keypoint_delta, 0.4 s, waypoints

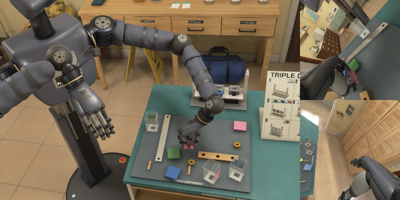R -235 678 623, 0 100 0, 64 0 -77, 96, tips 15 -12 123, 21 106 124, 4 106 125, -13 107 122, -28 104 102. L 38 1048 795, -2 97 -26, 100 0 -10, 21, tips 15 -22 124, 14 -71 125, 6 -45 63, -10 -43 56, -22 -42 51. Base. Camera 1123, -8 70 71, 99 12 0

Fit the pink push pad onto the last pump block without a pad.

R500500501 L497481520512500516546500490t501480495i503519495m500500500r500500500l500500500 B500500500
